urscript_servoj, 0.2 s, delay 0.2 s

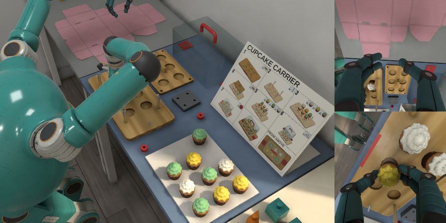R joints 144 37 -100 108 115 -67 52, 387 48 64, -1 1 -100, 77 64 0, 41, tips 0 -33 145, 12 25 146, -12 25 147. L joints 133 79 -92 66 -72 102 16, 577 399 201, -1 0 -100, 100 0 -1, 37, tips 0 28 146, 12 -26 147, -12 -26 147. Torso joints 381. Base. Camera 27 -941 1044, 35 59 -73, 86 -52 -1
servoj([2.5118, 0.6396, -1.7406, 1.8809, 2.0131, -1.1619, 0.9119]) # right
rq_move(172) # right
set_thumb([0.000, -0.033, 0.145]) # right
set_index([0.012, 0.025, 0.146]) # right
set_middle([-0.012, 0.025, 0.147]) # right
servoj([2.3259, 1.3741, -1.6068, 1.1585, -1.2578, 1.7828, 0.2853]) # left
rq_move(181) # left
set_thumb([0.000, 0.028, 0.146]) # left
set_index([0.012, -0.026, 0.147]) # left
set_middle([-0.012, -0.026, 0.147]) # left
set_torso([0.381])
set_base([0.000, 0.000, 0.0000])

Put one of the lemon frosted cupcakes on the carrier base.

servoj([2.4875, 0.6189, -1.7554, 1.8852, 1.9776, -1.1327, 0.9342]) # right
rq_move(203) # right
set_thumb([0.000, -0.028, 0.144]) # right
set_index([0.012, 0.022, 0.146]) # right
set_middle([-0.012, 0.021, 0.146]) # right
